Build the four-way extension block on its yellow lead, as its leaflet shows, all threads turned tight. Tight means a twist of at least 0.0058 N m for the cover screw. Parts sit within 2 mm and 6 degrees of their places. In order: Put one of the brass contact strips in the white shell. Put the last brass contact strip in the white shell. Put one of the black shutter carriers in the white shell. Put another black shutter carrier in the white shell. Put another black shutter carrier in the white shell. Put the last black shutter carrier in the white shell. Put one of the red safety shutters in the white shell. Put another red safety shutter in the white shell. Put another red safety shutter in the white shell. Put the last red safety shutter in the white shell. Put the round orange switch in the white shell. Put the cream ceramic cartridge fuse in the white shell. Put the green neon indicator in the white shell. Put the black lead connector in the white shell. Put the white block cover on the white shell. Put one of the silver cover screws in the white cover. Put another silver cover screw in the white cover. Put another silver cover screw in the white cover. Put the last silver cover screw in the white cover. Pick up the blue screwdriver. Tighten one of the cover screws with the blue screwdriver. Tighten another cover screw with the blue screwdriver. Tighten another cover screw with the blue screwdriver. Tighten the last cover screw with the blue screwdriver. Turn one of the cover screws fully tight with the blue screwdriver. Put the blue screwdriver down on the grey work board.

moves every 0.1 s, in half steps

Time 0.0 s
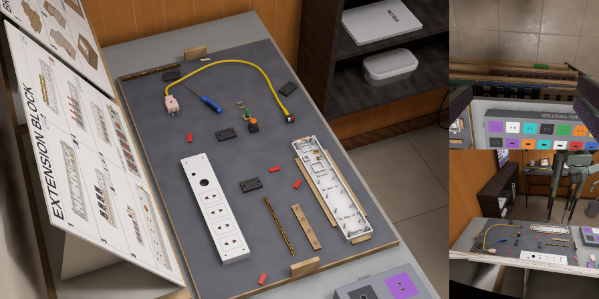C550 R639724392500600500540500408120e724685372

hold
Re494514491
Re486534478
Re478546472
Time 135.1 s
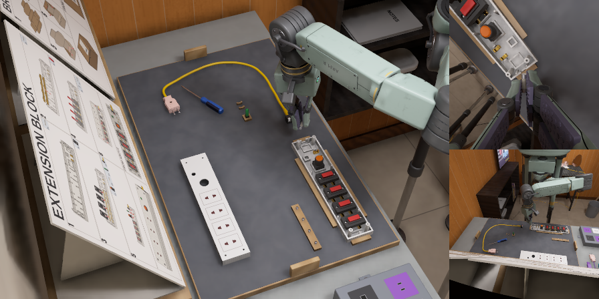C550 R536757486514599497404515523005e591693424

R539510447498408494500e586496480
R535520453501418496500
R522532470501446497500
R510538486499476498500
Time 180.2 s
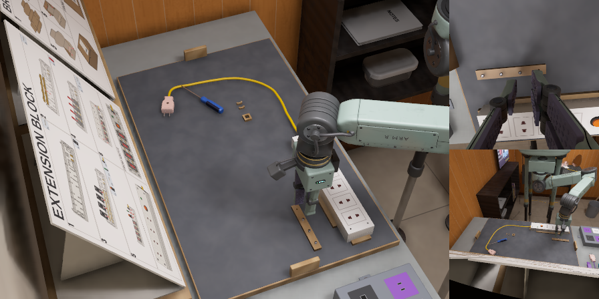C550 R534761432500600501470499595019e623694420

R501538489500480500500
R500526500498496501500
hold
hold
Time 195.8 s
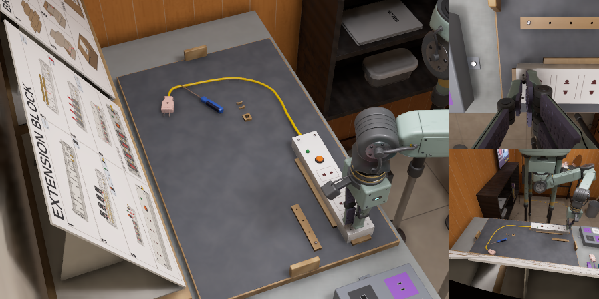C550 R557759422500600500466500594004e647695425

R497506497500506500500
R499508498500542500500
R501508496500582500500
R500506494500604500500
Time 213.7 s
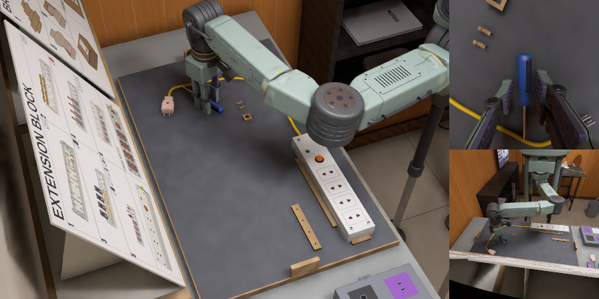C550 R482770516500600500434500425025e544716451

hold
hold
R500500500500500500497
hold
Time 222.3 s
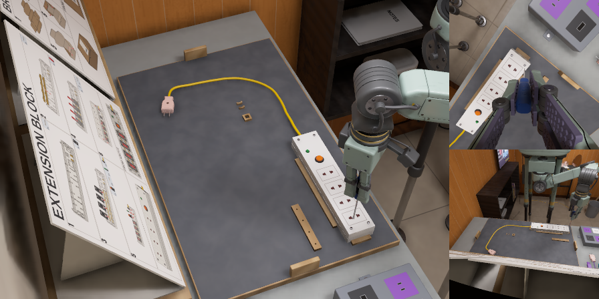C550 R555734422503600499449501414014e642689426

R503522497
R502510499500496500500
hold
hold
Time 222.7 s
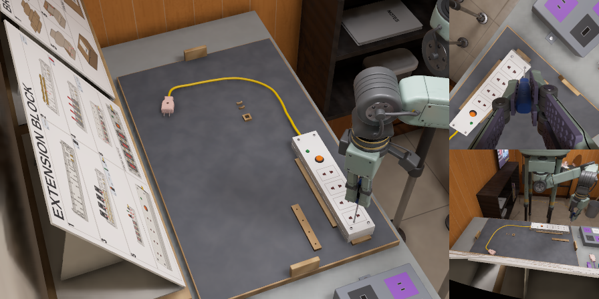C550 R555736421503600499452501412014e642690426

R497512499500498500500
R496524499501494502500
R496526499501494502500
R498520501
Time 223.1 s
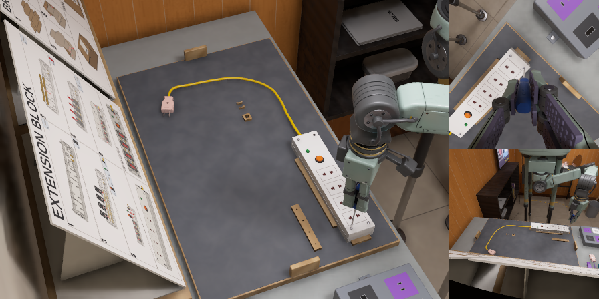C550 R555740421503600500455501411014e642691425

R500510500
hold
hold
R501502502
R503502503
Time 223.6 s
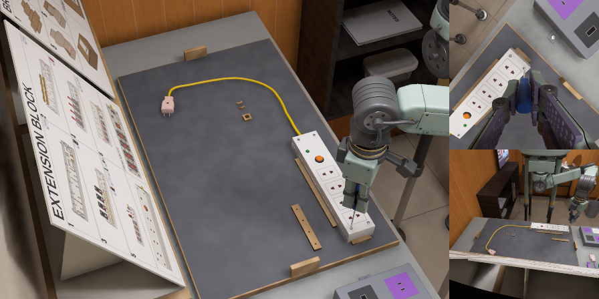C550 R555740421502600500455501411014e643692425

R503502503
R503502503502504499500
R501502502502526499500
R501502502501556497500
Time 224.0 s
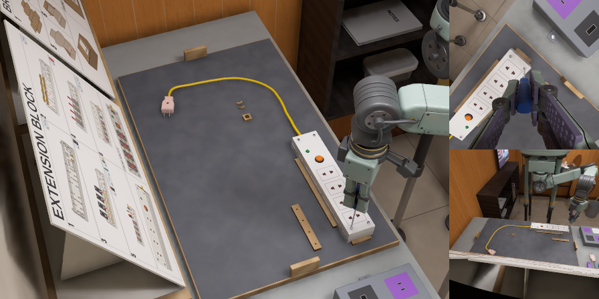C550 R555741422502600499449500414014e643692425

R500502500501590497500
R499504498502610499500e497526491
R499504498502624499500e503518495
R500504500500624500500e504504501
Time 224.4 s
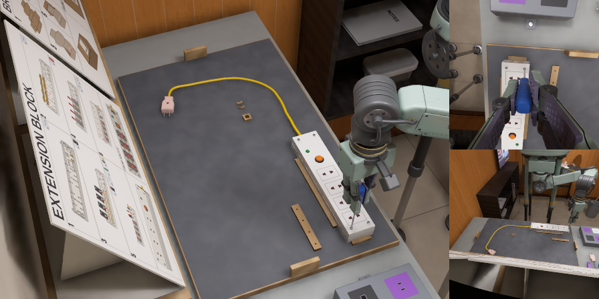C550 R555741421502600498405501470014e642697423

R500504500500626500500e506506500
R500504500500626500500e506512498
R500504500502624499500e506508500
R500504500502624499500e506508500
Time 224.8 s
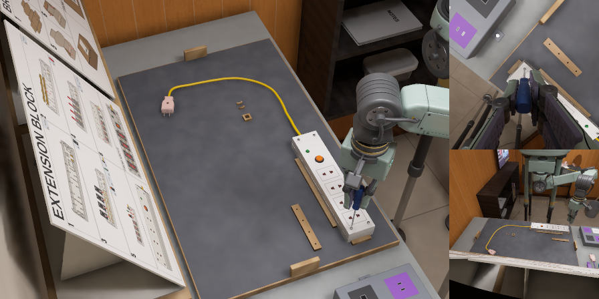C550 R555741422500600497417502556014e644698423

R500504500500624500500e509504501
R500504500500624500500e506506500
R500504500502624499500e504502501
R500504500502624499500e504508499
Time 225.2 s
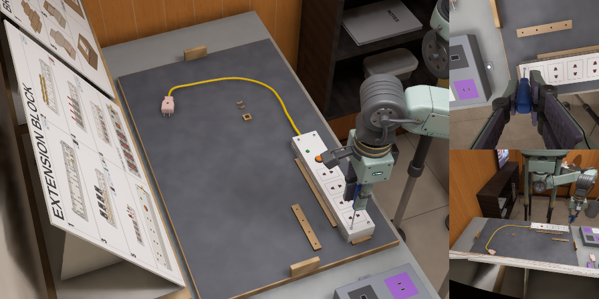C550 R555741422498600498492502600014e645699423

R500504500502624499500e502504499
R500504500500628500500e499508498
R500504500502628499500e499504498
R500504500502624499500e497504497
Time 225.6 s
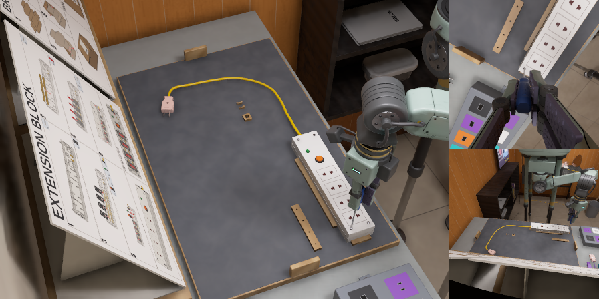C550 R555741421497600501573502568014e645700423

R500504500502624499500e496498499
R500504500500628500500e496492501
R500504500500626500500e493500498
R500504500500626500500e491496499
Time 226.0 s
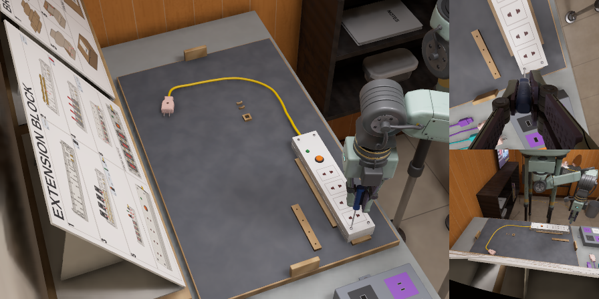C550 R555741421499600502599501487014e644699423

R500504500500626500500e489500497
R500504500500626500500e491496499
R498504501499628498500e491500497
R500504500500618500500
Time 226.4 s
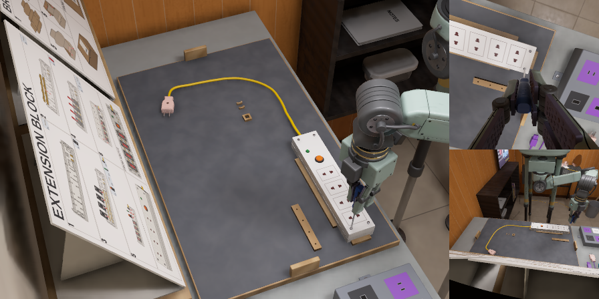C550 R555741421501600502551501414014e643698423

R499504498502574499500
R499504498502530499500
hold
hold
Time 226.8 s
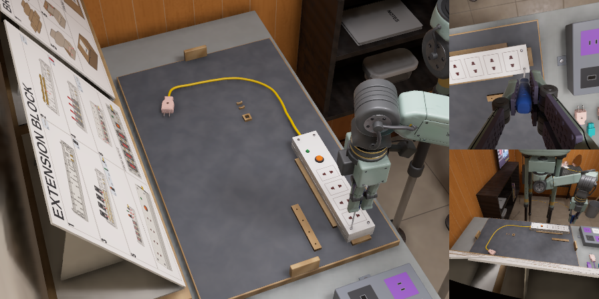C550 R555741421502600502519501402014e641701421

R500498500500490500500
R500494500500478500500
R500492500500446500500e508472510
R500494500500414500500e511462515
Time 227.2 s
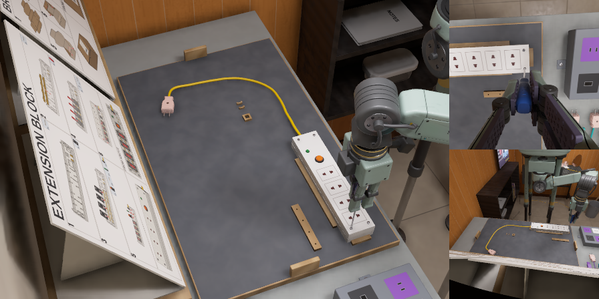C550 R555740421502600502536501407014e642699422

R502496499500390500500
R502500499500380500500
R500500500500378500500
R500500500500376500500e511478513
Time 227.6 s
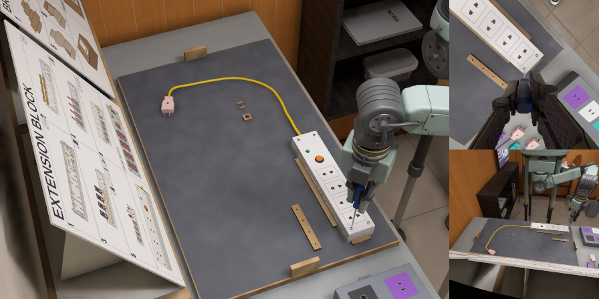C550 R555740421500600503593501464014e644690426

R500500500500376500500e510494505
R500500500501374502500e509500503
R500498500500374500500e506508498
R501500502500374500500e504504501
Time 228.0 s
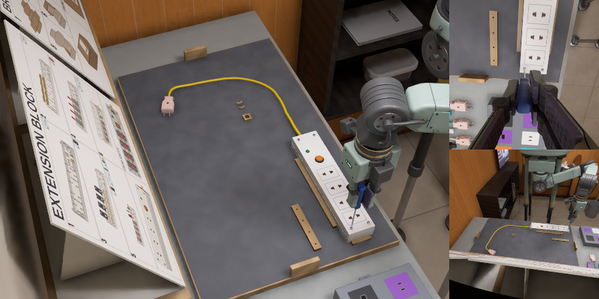C550 R555740421498600502586501551014e646690427

R501500502500376500500e503500501
R501500502500374500500e503500501
R500500500500372500500e499494503
R499500498500374500500e496498499
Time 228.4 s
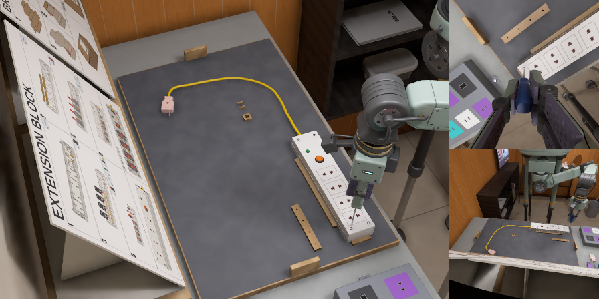C550 R555740422497600499515501599014e646689427

R498500501500374500500e495502497
R498500501500376500500e492502496
R500500500500376500500e491502497
R500500500500376500500e489494499
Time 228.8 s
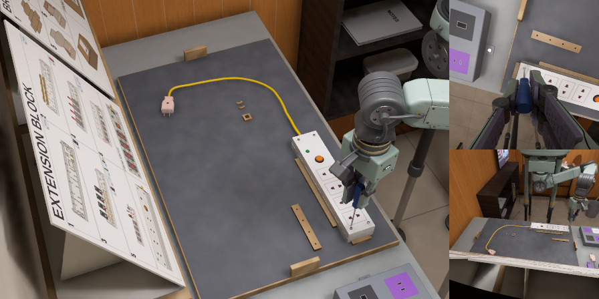C550 R555740422499600497431501572014e645689427

R498500501500376500500e492502496
R497500499500376500500e491494499
R499502498500396500500e492506494
R499502498500418500500
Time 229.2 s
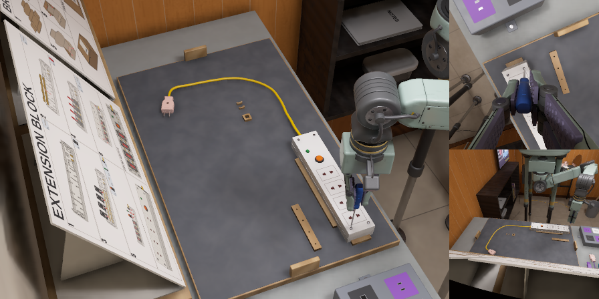C550 R555740421501600497400501497014e644689426

R500504500500452500500e497502499
R502506499500482500500
R503504501
R504502501500500500500
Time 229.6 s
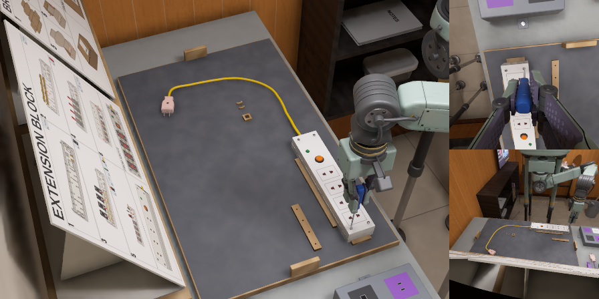C550 R555741421501600498403501476014e644690426

hold
R504502501500506500500
R502502499499534498500
R500502500501568497500
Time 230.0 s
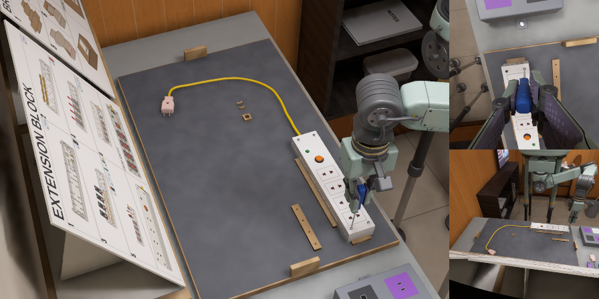C550 R555741422501600497401500484014e645691426

R498502501501600497500e496524489
R498504501500616500500
R498504501500624500500
R498504501500626500500e503520495
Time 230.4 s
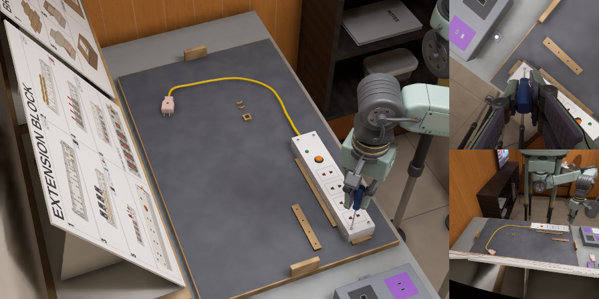C550 R555741422499600497419501559014e644698423

R500504500502624499500
R500504500502626499500e506508500
R500504500500624500500e504508499
R500504500500626500500e503500501
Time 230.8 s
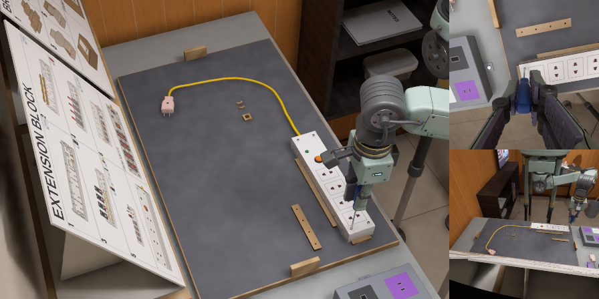C550 R555741421498600498495501600014e645699423

R498504501500626500500e499506498
R498504501502624499500e500500500
R498504501502626499500e499504498
R500504500502626499500e498496501
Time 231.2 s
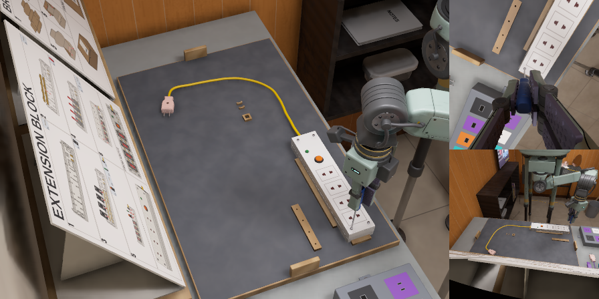C550 R555741421498600501575501566014e645700423

R500504500502626499500e495504497
R500504500502626499500e496496499
R498504501500624500500e493498498
R498504501500626500500e494486502
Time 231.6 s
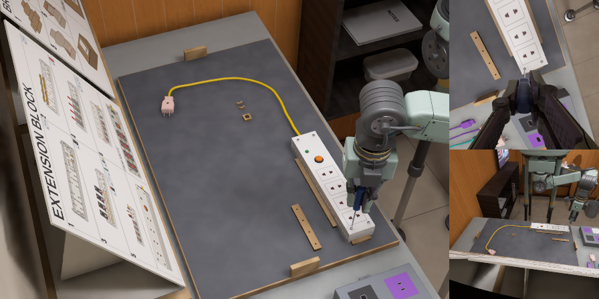C550 R555741421499600502598501483014e644699423

R498504501500626500500e491500497
R498504501500624500500e491496499
R498504501500624500500
R500504500500616500500e491524490
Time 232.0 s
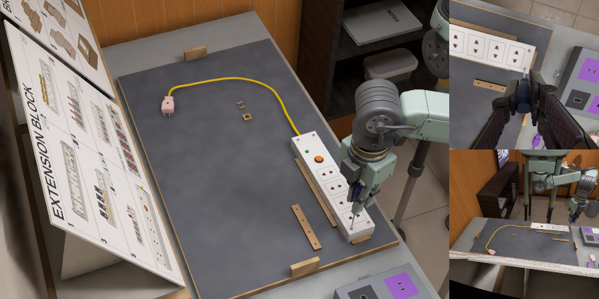C550 R555741421502600502548501412014e642699422

R500504500502576499500
hold
R500504500500506500500
hold
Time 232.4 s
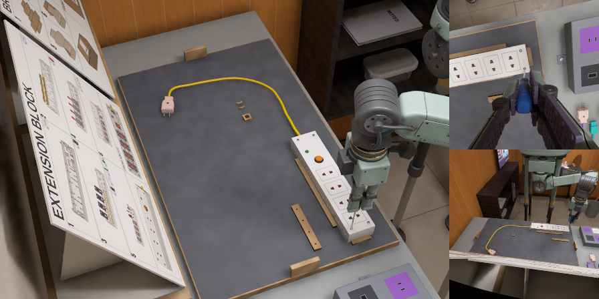C550 R555741421502600501515501401014e641702421

hold
R500498500500490500500
R500494500500476500500
R498492501500446500500
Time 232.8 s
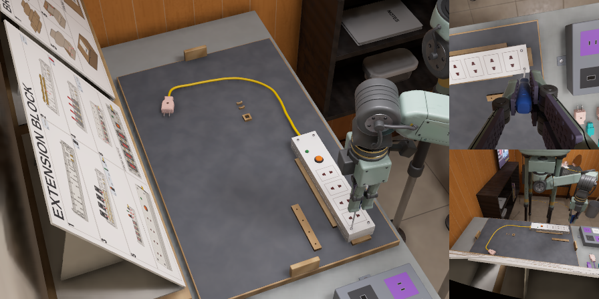C550 R555740421502600501522501403014e642701422

R500494500500414500500
R500498500500392500500e510456518
R500500500500380500500
R500500500500374500500
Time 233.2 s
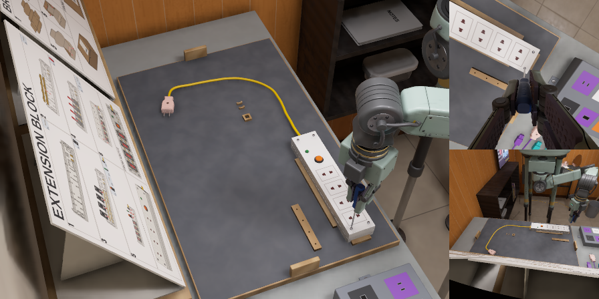C550 R555740421501600502581500442014e644693425

R500498500501376502500e511478513
R502498499501376502500e509488510
R501500502501376502500e509502503
R501500502500378500500e504502501
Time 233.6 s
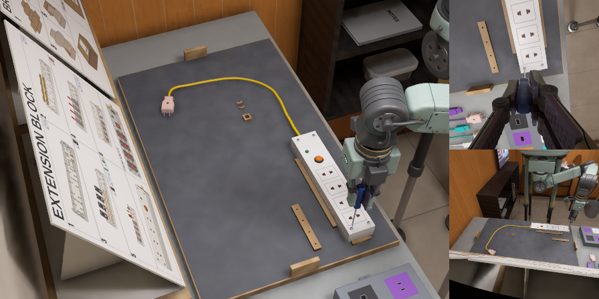C550 R555740421498600502596501526014e646689427

R500500500500374500500e503498503
R500500500500372500500e503500501
R501500502500376500500e501494504
R500500500500374500500e500500500
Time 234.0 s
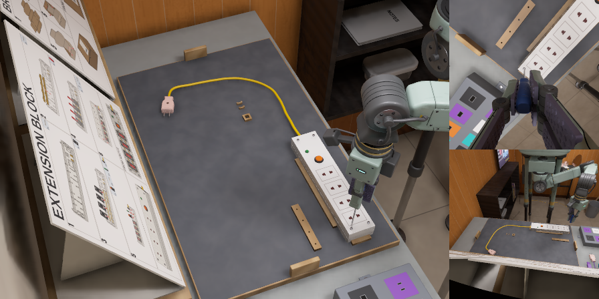C550 R555740422497600500540501592014e646689427

R500500500500374500500e496508495
R498500501500376500500e495500497
R498500501500376500500e493498498
R498500501500374500500e494494500
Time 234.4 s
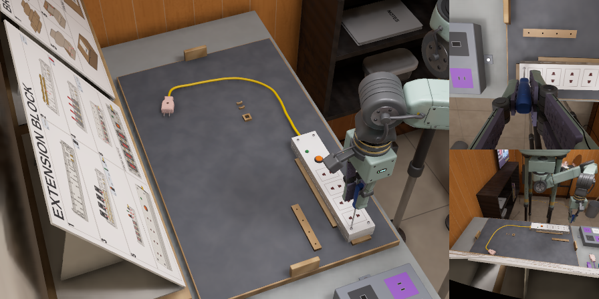C550 R555740422499600498453501588014e646689427

R498500501500374500500e495500497
R499500498500374500500e493498498
R499502498500378500500e493500498
R499502498500392500500e494492502
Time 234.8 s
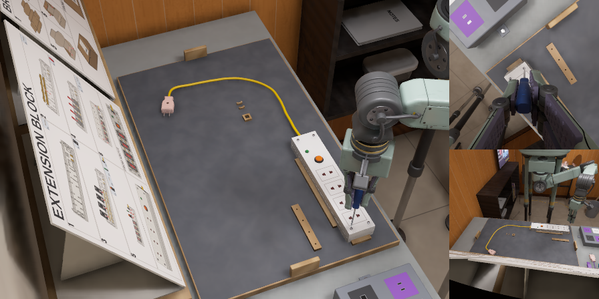C550 R555740421501600497402501519014e644689427

R500502500500416500500e494508494
R500504500500452500500
R500506500e500514494
hold
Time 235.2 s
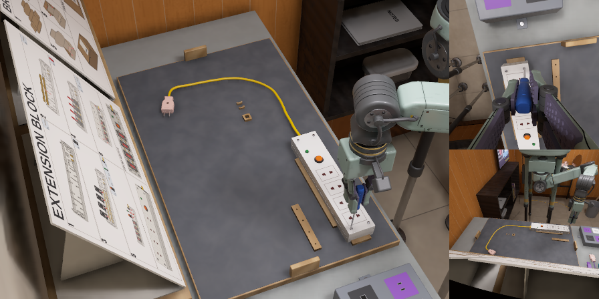C550 R555741421502600498402501479014e643690426

R503502501
R504502501
R504502501500504500500
R502502499500532500500
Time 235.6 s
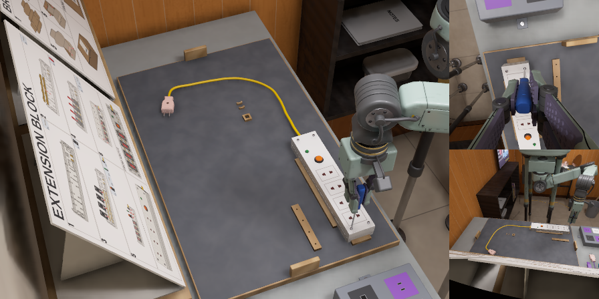C550 R555741422501600498402501480014e644691426

R500502500500564500500
R500504500499594498500e499520492
R498504501499614498500
R498504501500624500500
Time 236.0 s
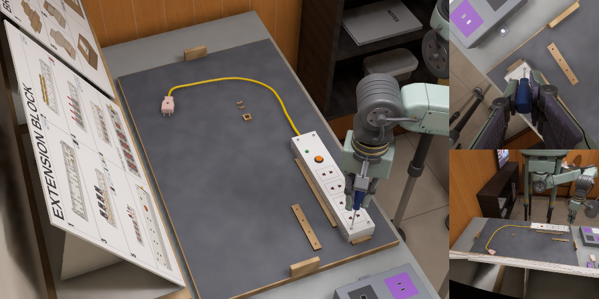C550 R555741422500600497408501540014e644696424

R500504500502624499500e503520495
R500504500502626499500
R500504500500626500500e505500503
R498504501500626500500
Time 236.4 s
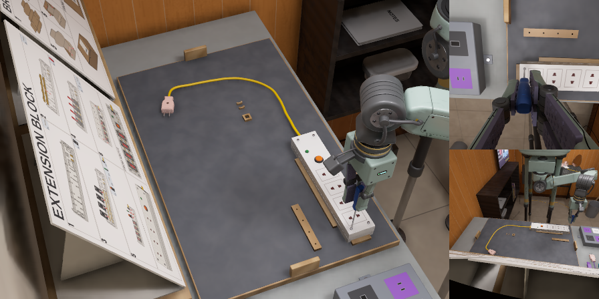C550 R555741421498600498474501596014e645699423

R500504500500626500500e505498503
R500504500502624499500e499506498
R500504500502624499500e501496502
R498504501500624500500e497500499
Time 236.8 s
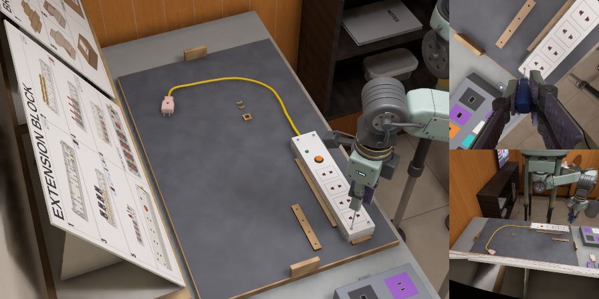C550 R555741421497600500559501581014e645700423

R500504500500624500500e498494501
R500504500502624499500e495502497
R500504500502628499500e494496500
R498504501500626500500e494494500
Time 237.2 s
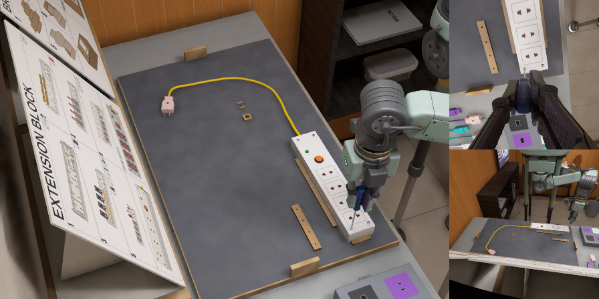C550 R555741421498600502600501505014e644699423

R498504501500626500500e494492500
R498504501500624500500e493498498
R498504501500624500500e493500498
R498504501500626500500
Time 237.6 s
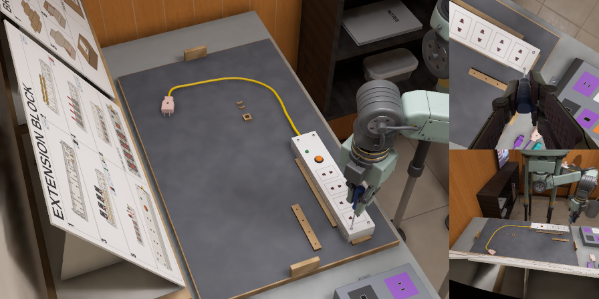C550 R555741421501600502566501425014e643698423

R500504500500618500500
R500504500500576500500
R500504500500532500500
hold
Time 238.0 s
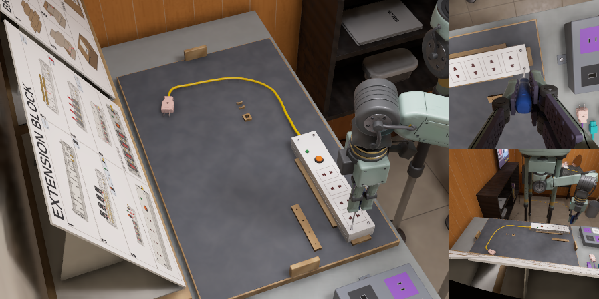C550 R555741421502600501515501401014e641703421

hold
R500498500500492500500
R500494500500478500500e502482506
R500492500500446500500
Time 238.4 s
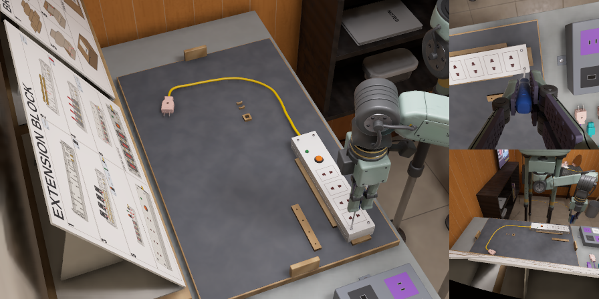C550 R555741421502600501521501402014e641702421

R500494500500412500500
R500498500500390500500
R500500500500378500500e515454520
R502500499501376502500
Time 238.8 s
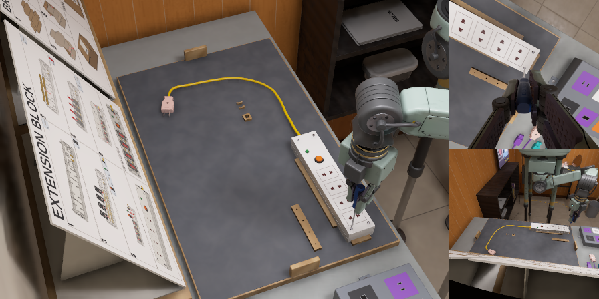C550 R555740421501600502581501442014e644694424

R500498500501376502500e514470516
R500500500500376500500e509484510
R500500500500378500500e505500503
R501500502500378500500e506496504
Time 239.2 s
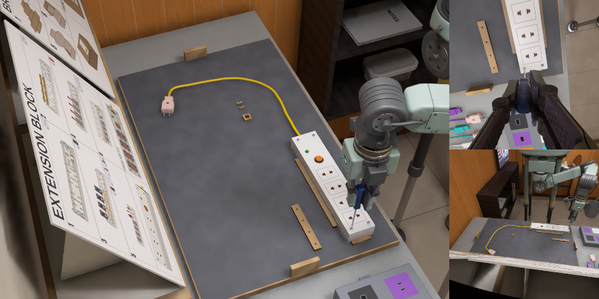C550 R555740421498600502596501527014e646690427

R501500502500376500500e504502501
R501500502500376500500e503500501
R500500500500374500500e503498501
R500500500500376500500e500500500
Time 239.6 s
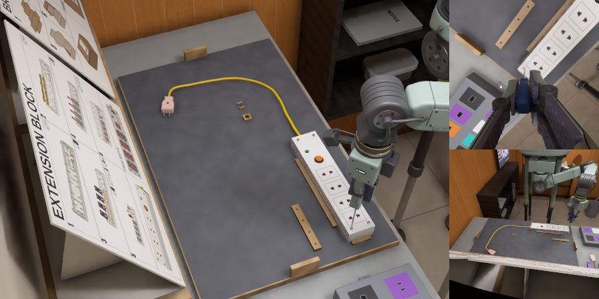C550 R555740422498600500540501592014e646689427

R498500501500374500500e497500499
R498500501500376500500e495502497
R500498500500378500500e495502497
R500500500500376500500e496496499
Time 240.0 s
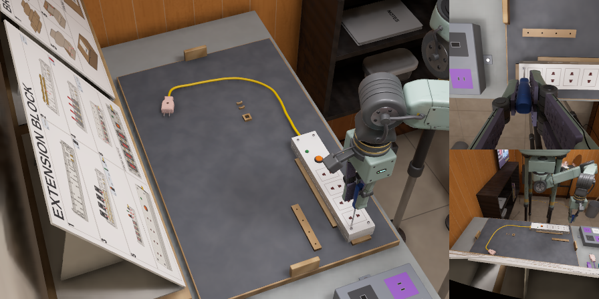C550 R555740422498600498454501589014e646689427

R497500499500374500500e492500496
R497500499500374500500e491496499
R497500499500378500500e492502496
R500502500500394500500e494494502
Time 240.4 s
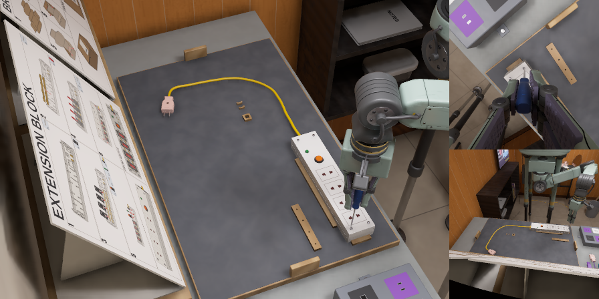C550 R555740421501600498402501519014e644689427

R500504500500416500500e496498499
R502504499500450500500e496512495
R500504500e499522490
R502504499e500516494
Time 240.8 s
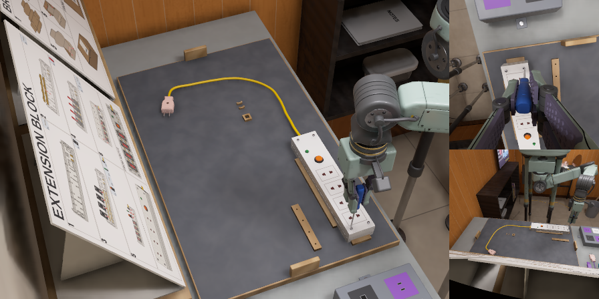C550 R555741421501600498402501480014e644691426

R503502501e501506497
R504502501
R504502501499504498500
R502502499499530498500
